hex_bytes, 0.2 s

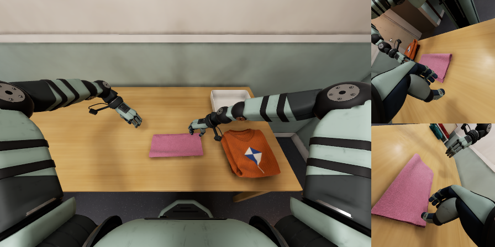R 56 546 354, -4 100 2, -95 -4 31, 30, tips 13 18 104, 17 61 105, 4 61 105, -10 61 102. L -264 493 378, -1 100 6, -90 -3 43, 28, tips 12 -19 104, 18 -60 105, 4 -59 105, -10 -60 102. Base. Head 0 52. Camera 618, 0 79 61, 100 0 0

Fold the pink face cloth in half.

8557E68698148096DFA1B80080080080080080080080080080080080088485C7F982183869BA48800800800800800800800800800800800800800800800800800
